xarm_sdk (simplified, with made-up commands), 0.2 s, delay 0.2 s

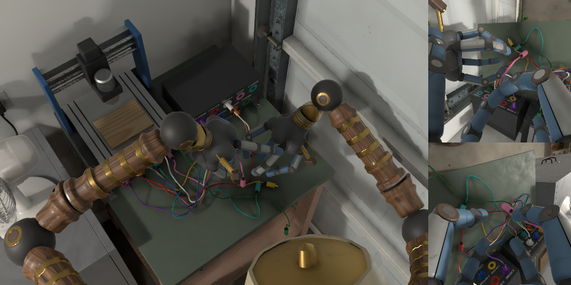R 680 -35 994, -23 61 -76, 53 73 43, 62, tips 0 -41 179, 41 0 179, 0 41 179, -41 0 179. L 657 41 1120, 26 -45 -86, -92 17 -36, 0, tips 0 14 163, 123 0 175, 0 -2 163, -116 0 177. Base. Camera 4 114 2301, 50 -2 -87, -9 -100 -3
right.set_servo_cartesian([680.2, -34.7, 993.6, 150.7, -29.5, 159.3])
right.set_gripper_position(269)
right.move_thumb(0.0, -40.8, 178.9)
right.move_index(41.1, 0.0, 179.1)
right.move_middle(0.2, 40.7, 178.8)
right.move_ring(-40.6, 0.2, 178.8)
left.set_servo_cartesian([656.7, 41.3, 1119.5, -156.9, -21.5, -109.5])
left.set_gripper_position(0)
left.move_thumb(0.0, 14.4, 162.6)
left.move_index(122.7, -0.1, 174.9)
left.move_middle(0.0, -1.6, 162.6)
left.move_ring(-115.6, -0.2, 176.9)
base.move(0.0, 0.0, 0.0)

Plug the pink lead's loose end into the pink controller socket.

right.set_servo_cartesian([670.0, -10.0, 972.5, 157.4, -29.0, 169.8])
right.set_gripper_position(252)
right.move_thumb(0.0, -37.8, 178.9)
right.move_index(38.1, 0.0, 179.1)
right.move_middle(0.2, 37.7, 178.8)
right.move_ring(-37.6, 0.2, 178.8)
left.set_servo_cartesian([655.8, 41.5, 1120.1, -156.9, -21.6, -109.5])
left.move_thumb(0.0, 7.2, 156.9)
left.move_index(129.0, 0.0, 170.1)
left.move_middle(0.0, 8.7, 154.2)
base.move(0.1, 0.0, 0.0)
